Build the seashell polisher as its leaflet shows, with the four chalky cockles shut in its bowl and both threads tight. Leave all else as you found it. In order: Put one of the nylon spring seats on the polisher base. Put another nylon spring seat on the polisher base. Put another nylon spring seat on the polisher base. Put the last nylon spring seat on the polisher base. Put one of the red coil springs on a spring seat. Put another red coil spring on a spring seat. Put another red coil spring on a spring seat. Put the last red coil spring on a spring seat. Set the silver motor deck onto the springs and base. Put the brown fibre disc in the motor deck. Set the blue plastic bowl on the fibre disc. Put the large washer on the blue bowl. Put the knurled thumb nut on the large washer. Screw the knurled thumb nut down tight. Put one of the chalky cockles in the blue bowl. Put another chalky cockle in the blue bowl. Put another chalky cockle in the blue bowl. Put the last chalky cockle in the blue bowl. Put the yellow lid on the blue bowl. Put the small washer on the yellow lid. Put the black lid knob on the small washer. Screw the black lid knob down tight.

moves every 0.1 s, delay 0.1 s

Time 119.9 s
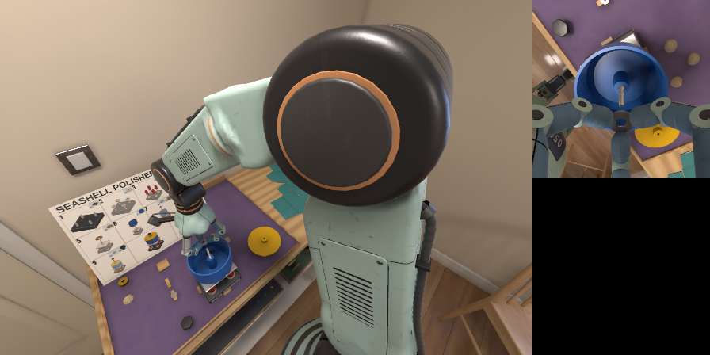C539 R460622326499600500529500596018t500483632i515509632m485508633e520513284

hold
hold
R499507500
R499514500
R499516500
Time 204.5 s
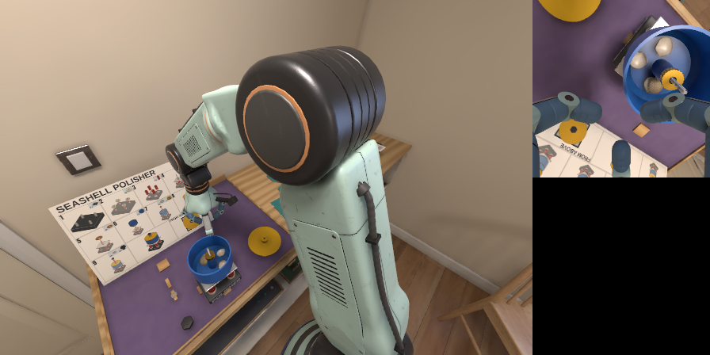C539 R458624344500600500439500421039t500472632i524513632m476514632e513517294

hold
R507507503
R517515507
R528523512
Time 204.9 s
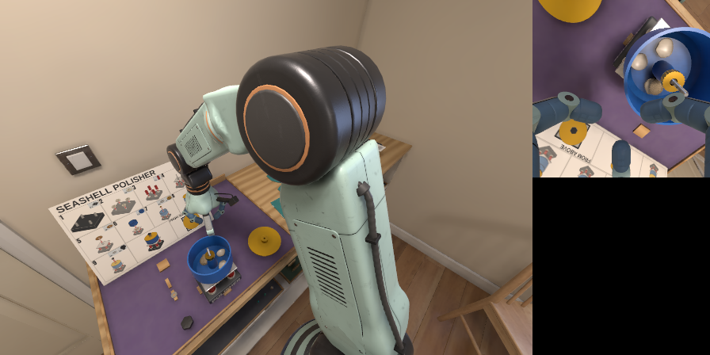C539 R459625344500600500439500421039t500472632i524513632m476514632e514517294

R536530515
R541535517
R542536517
R542537517
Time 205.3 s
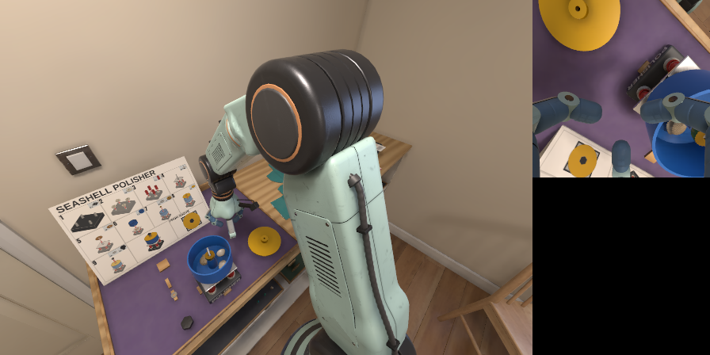C539 R471635350500600499439499421039t500472632i524513632m476514632e515519300

R541537517
R539536517
R536534515
R527528511
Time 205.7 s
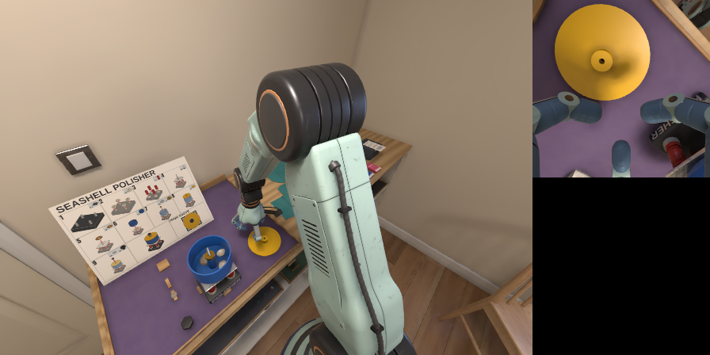C539 R491654359499600499439499421039t500472632i524513632m476514632e516524311

R517520506
R508510503
R502503501
hold
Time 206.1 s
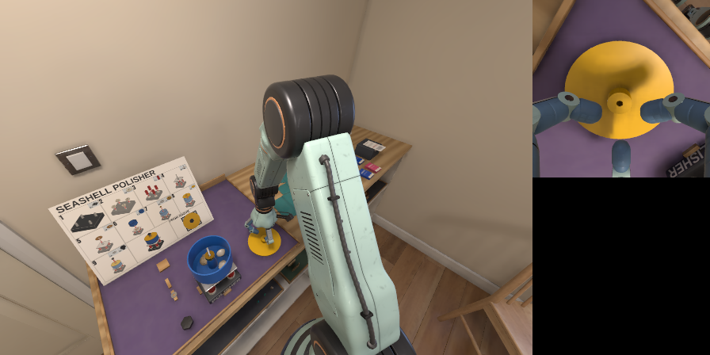C539 R500663362500600500439499421039t500472632i524513632m476514632e517528318

hold
R500512501
R500524501
R500525501
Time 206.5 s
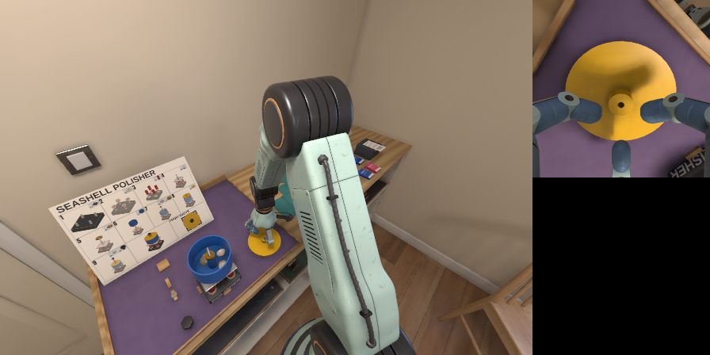C539 R500665363500600500439500421039t500472632i524513632m476514632e516529320

R500519500
R500510499
hold
R500500500
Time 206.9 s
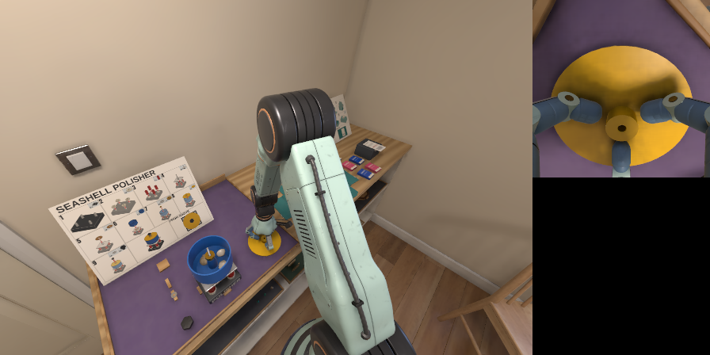C539 R500673363500600500439500421039t500472632i524513632m476514632e514534325

hold
Rt500506500i496498500m504498500
hold
Ri496498500m504498500
Rt500503500i496498500m504497500
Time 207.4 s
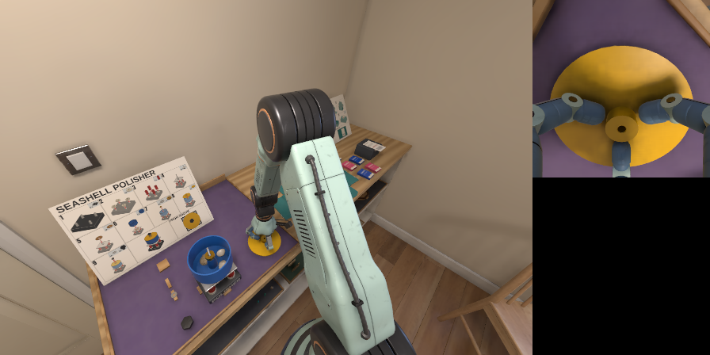C539 R500673363500600500439500421035t500475632i522513632m477513632e514534325

Ri496498500m504497500
Rt500502500i496498500m504497500
Rt500503500i498499500m504498500
Rt500500499i497499498m503499498
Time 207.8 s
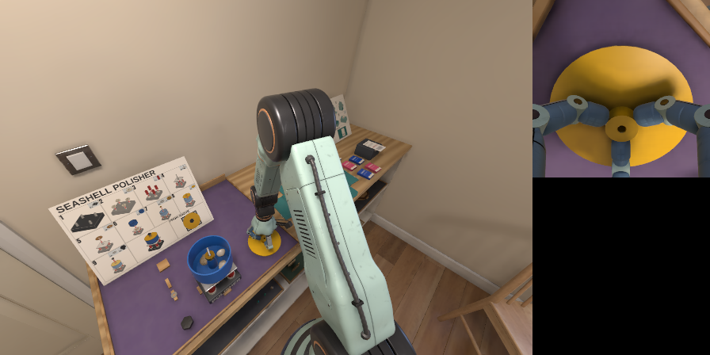C539 R500673363500600500439500421025t500479633i518510633m482510633e514534325

Rt500503497i493496495m507497495
R500501500t500506496i489494493m510494493
R500500500t500507496
R500494500
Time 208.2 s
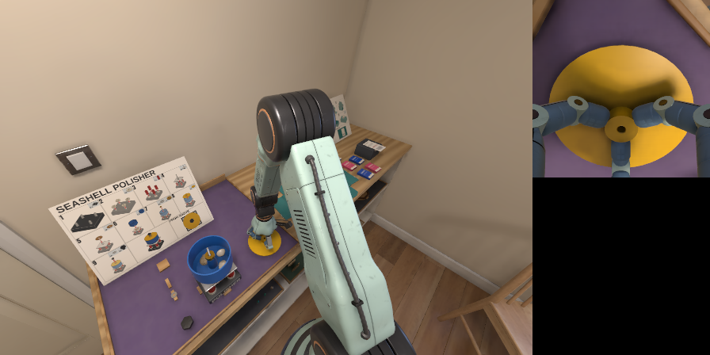C539 R500673363500600500439500421023t500480632i517509632m483509632e514534325

R500487500
R499475499i491495494
R497461498
R493449495
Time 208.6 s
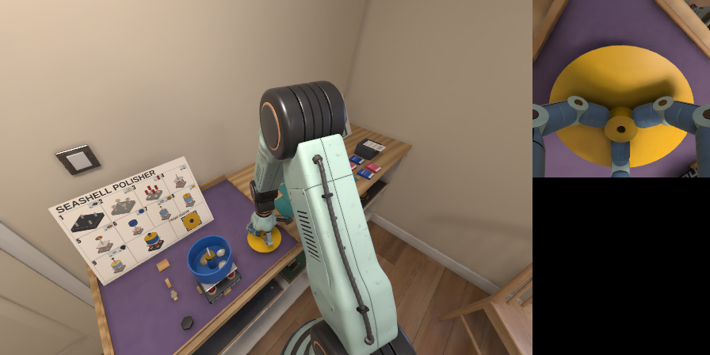C539 R500667362500600500439500421023t500480632i517509632m483509632e516530321

R489442491
R482441485
R476446480
R469453475499499499500
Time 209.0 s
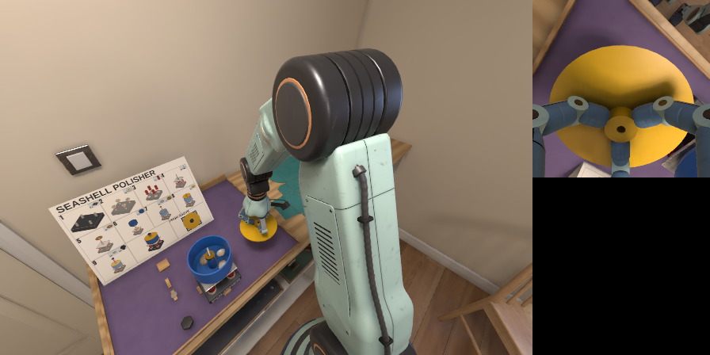C539 R493640357500600501439500421023t500480632i517509632m483509632e521519304

R463460469
R458469464
R455476461
R454486460
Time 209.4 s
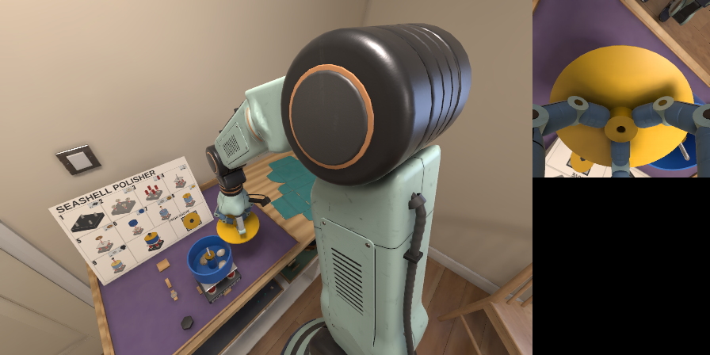C539 R478624343501600501440501420023t500480632i517509632m483509632e523513289

R455495462
R465502471
R477506481
R489506490
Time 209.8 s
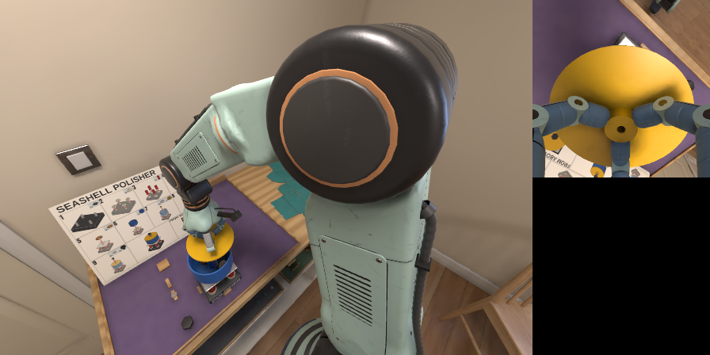C539 R462622328501600500440501420023t500480632i517509632m483509632e521513285

hold
hold
hold
R499501500
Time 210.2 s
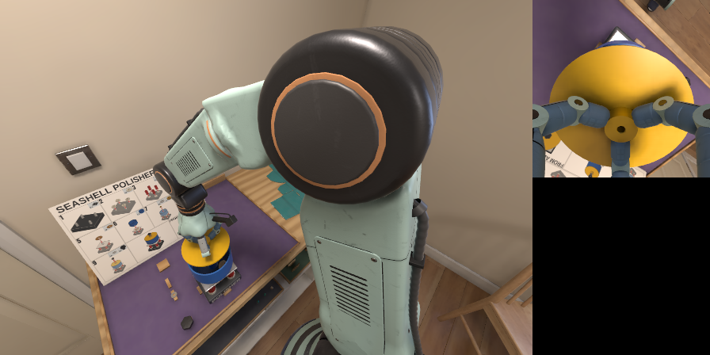C539 R460623326501600500440500420023t500480632i517509632m483509632e519513285

R499503500
R499504500
R500505500
R500506500
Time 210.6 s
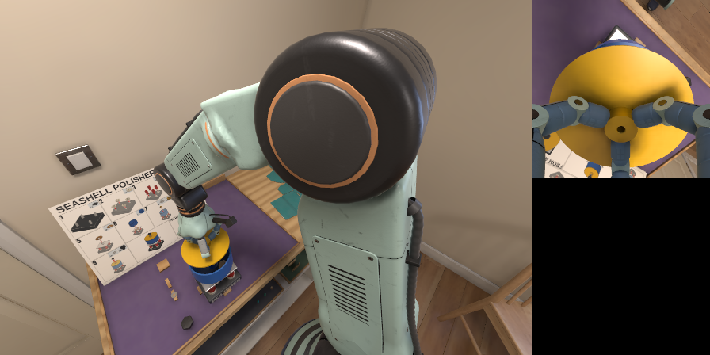C539 R460625326500600500440500420023t500480632i517509632m483509632e518513286

R500506500
R500505500
R500505500
R500506500
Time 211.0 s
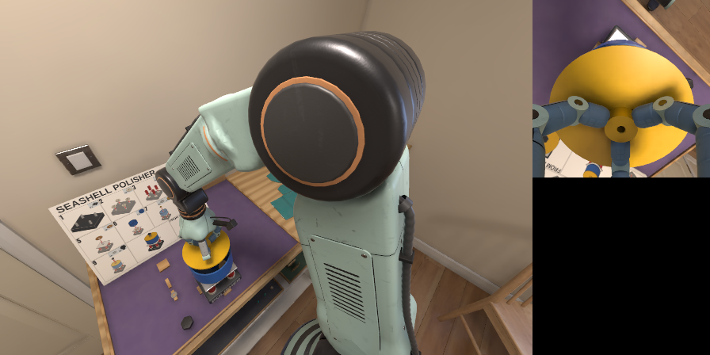C539 R460627326500600500440500420023t500480632i517509632m483509632e517514287

R500506500
R500505500
R501505500
R501505500
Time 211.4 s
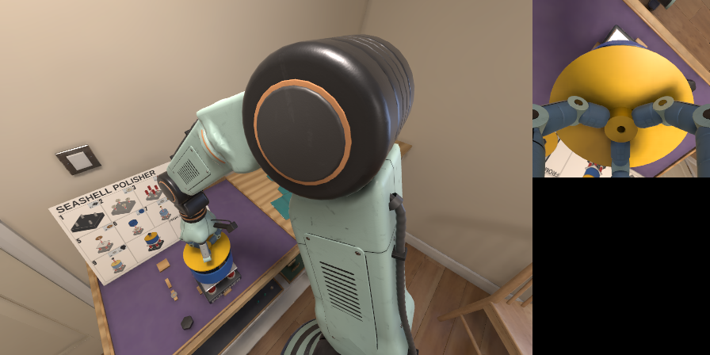C539 R460629326501600500440500420023t500480632i517509632m483509632e516515287

R500505500
R500506500i491494494
R500506500
R500505500
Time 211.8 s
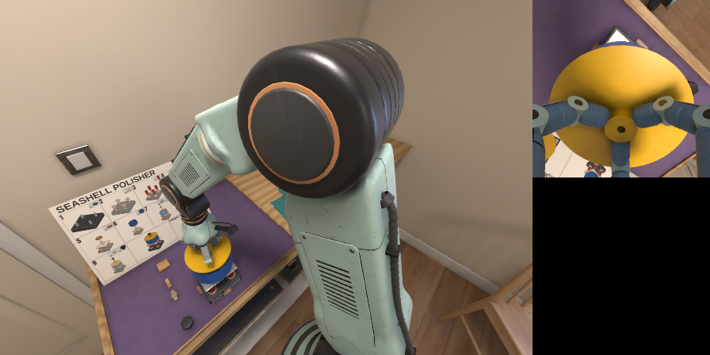C539 R460632326501600500440500420023t500480632i517509632m483509632e515515288

R500505500
R500505500
R500505500
R500506500
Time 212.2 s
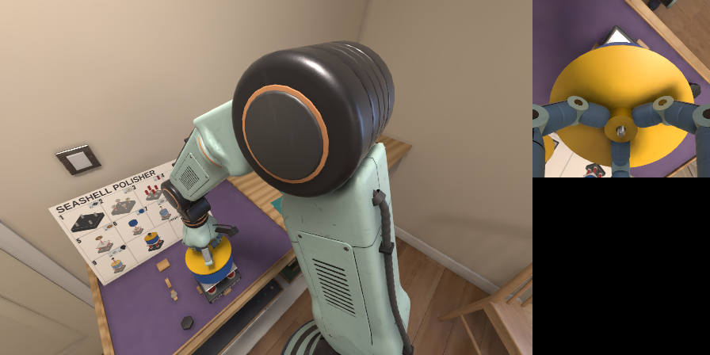C539 R460635326501600500440500420023t500480632i517509632m483509632e513516289

R500506500
R500504500
R500500500
hold
R500500500
hold
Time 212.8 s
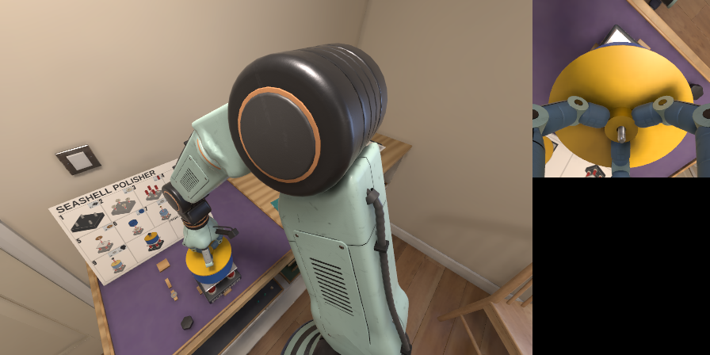C539 R460636327500600500440500420023t500480632i517509632m483509632e513516290

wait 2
Rt500505497i493495496m507496496
Rt500502499i497498499m503498499
Rt500499500i501500500m499500500
Rt500497500i502502500m497502500
R500500500t500496500i503502500m497502500
hold
Ri502501500m498501500
Ri501501500m498502500
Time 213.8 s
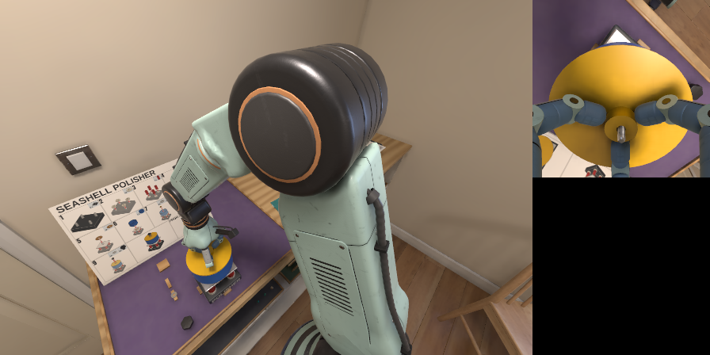C539 R460636327500600500440500420029t500476632i520511632m481510632e513516290

Ri501501500
R500499500t500500501
R500498500
R500491500
R499483499500501500500
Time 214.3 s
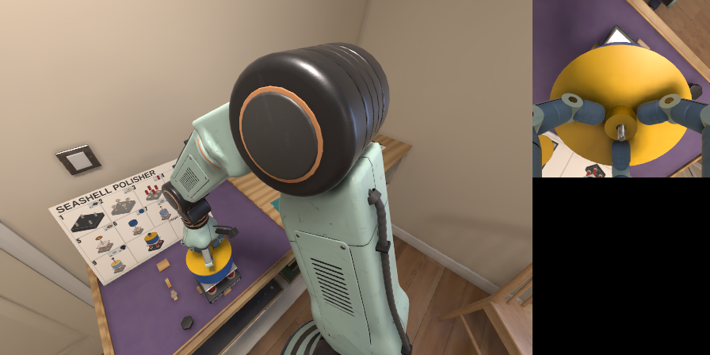C539 R460635326501600500440500420033t500475632i521512632m478512632e513516290

R493472497501509500500
R485463493501519500500
R473469487500527500500
R462481482500533500500
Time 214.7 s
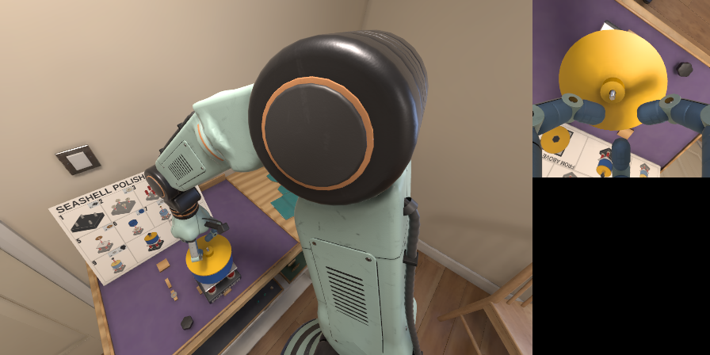C539 R457624325500600501429501430033t500475633i521512632m478512632e517514285

R457500480500539500500
R458517481500542500500
R465532484500544500500
R473542487500545501500
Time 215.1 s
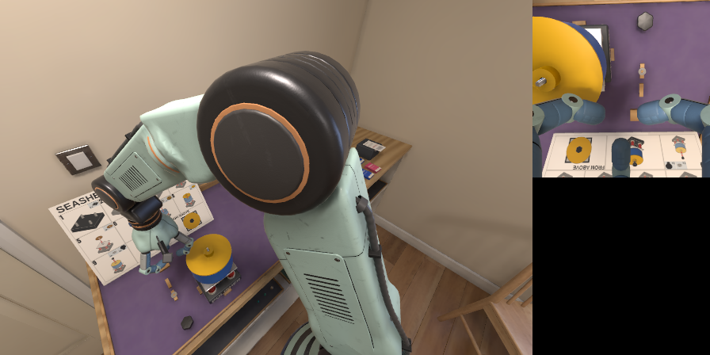C539 R438624315501600501401501488033t500475633i521512632m478512632e508517286

R480550490500545501500
R486554493500543501500
R491559496500540501500
R495560498500535501500
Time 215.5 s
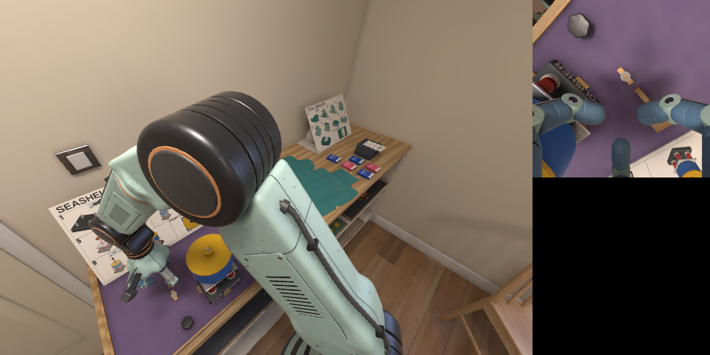C539 R429646311501600500414501552033t500475633i521512632m478512632e492526290

R498550499500523501500
R500537500501510501500
R501519500
hold
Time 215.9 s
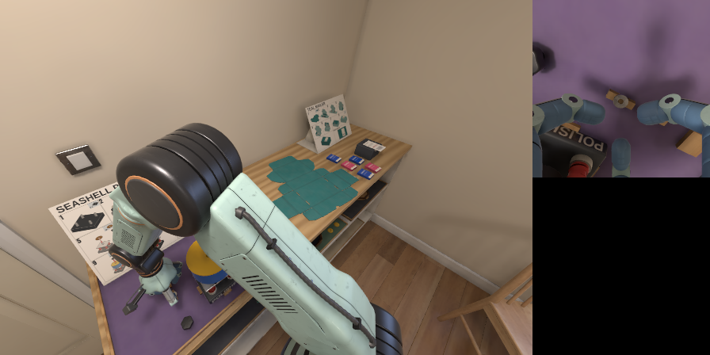C539 R428665310500600500432500574033t500475633i521512632m478512632e481536294

R501500500
hold
R500502500t500505500i496498500m504498500
R500510500499501500500
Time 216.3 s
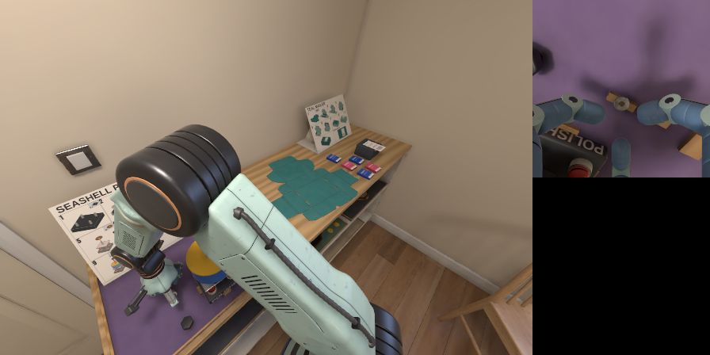C539 R428666311500600500432500573033t500476633i521512632m478512632e480536294

R500520501t500505500i496498500
R500521501t500501500i499500500
R500516501t500502498i496498498m504498498
R500508500t500501500i498499500m502499500
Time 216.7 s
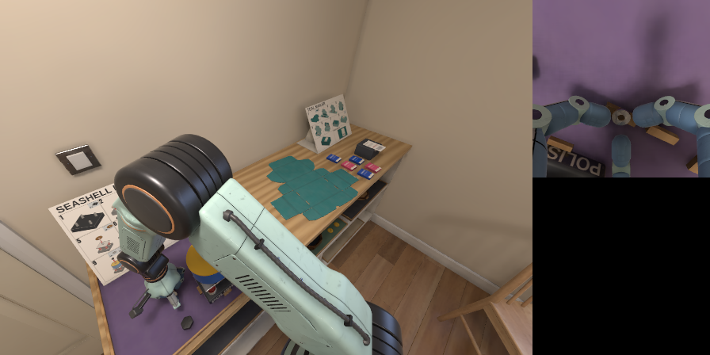C539 R428673311500600499433500574024t500481633i518510632m482510632e477540295

R500503500t500503499i495497498m504497498
Rt500500501i500500501m500500501
Rt500502499i496498498m504498498
Rt500503501i498499502m502499502
Ri497498501m503499501
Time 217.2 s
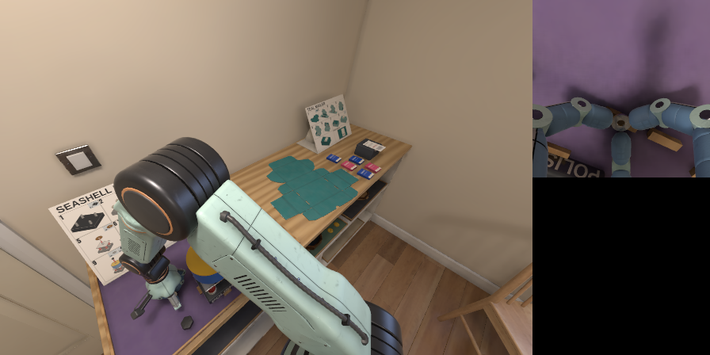C539 R428675311500600500433500574018t500483632i514508631m485509631e476542296

Rt500503501i498498502m502499502
Rt500504501i496498501m504498501
Rt500500499i499499499m501499499
Rt500502498i496498497m504498497
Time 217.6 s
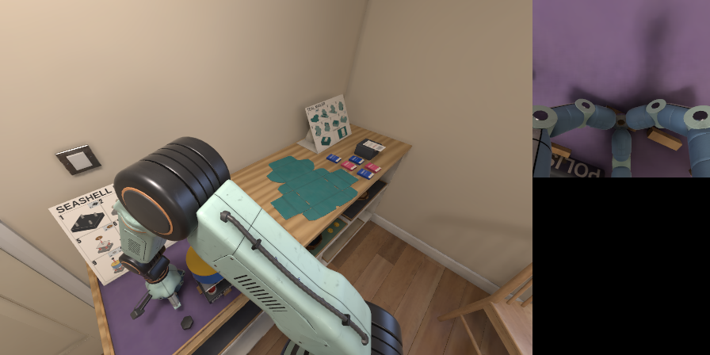C539 R428674311500600500433500574012t500486633i512507634m487507633e476542296

R500501500i495497495
R500496500i495498497m504498497
R500489500t500503498
R501476501i495499497m505497496
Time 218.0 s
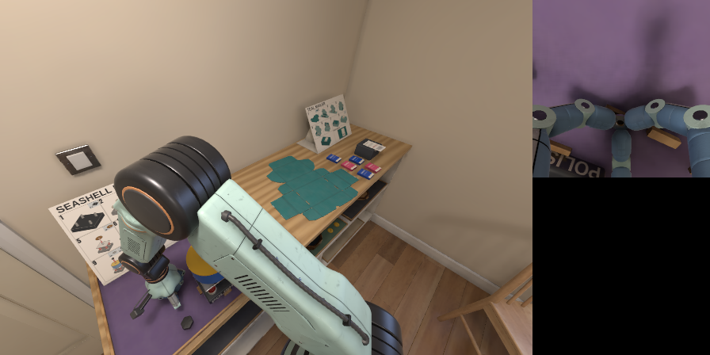C539 R428673311500600500433500574012t500485632i512506632m487507633e476541296

R502462501t500504498i495498497m506496496
R504449502t500504497i494498496m506496495
R508442504m507496495
R515438507t500505497
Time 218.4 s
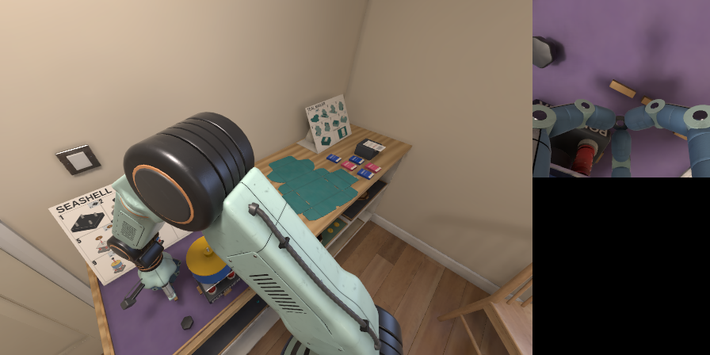C539 R429655312499600500433500574012t500485632i511506632m487507633e485532293

R521441510
R529447514m507495495
R537454517
R544466521
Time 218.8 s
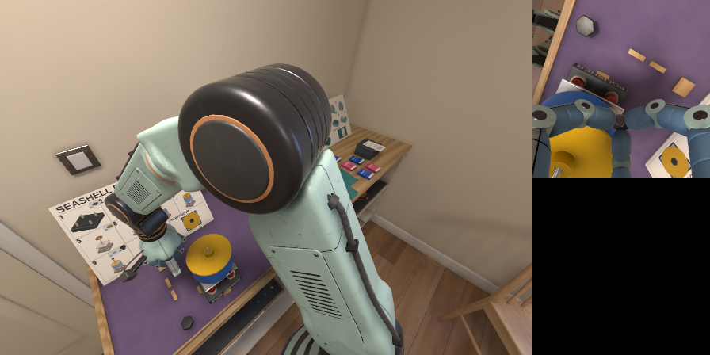C539 R438633316499600500433500574012t500485632i511506632m487507633e503520288

R548478523
R540492519
R526503512
R513506506t500504497i495499497m506496495
